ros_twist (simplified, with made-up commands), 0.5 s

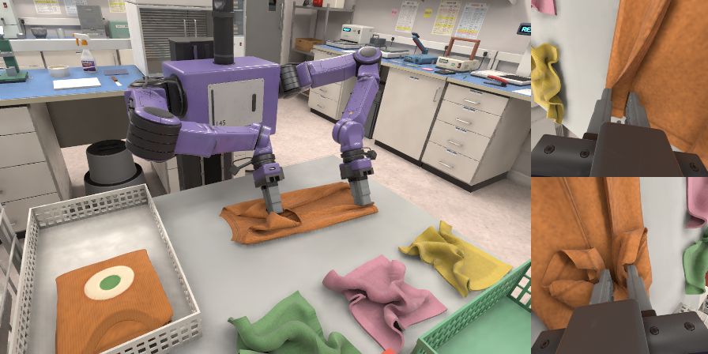R 401 -45 814, 63 -13 -77, 75 -16 64, 22. L 503 211 809, 57 -12 -81, -80 17 -58, 22. Base. Camera 918 -486 1319, -68 53 -51, 59 81 5

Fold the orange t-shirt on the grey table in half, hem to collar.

right_twist: {linear: {x: -0.005, y: 0.002, z: 0.056}, angular: {x: 0.04, y: 0.32, z: 0.06}}
right_gripper: {position: 0.025}
left_twist: {linear: {x: -0.034, y: 0.006, z: 0.004}, angular: {x: 0.14, y: 0.61, z: -0.01}}
left_gripper: {position: 0.022}
cmd_vel: {linear: {x: 0.000, y: 0.000}, angular: {z: 0.000}}
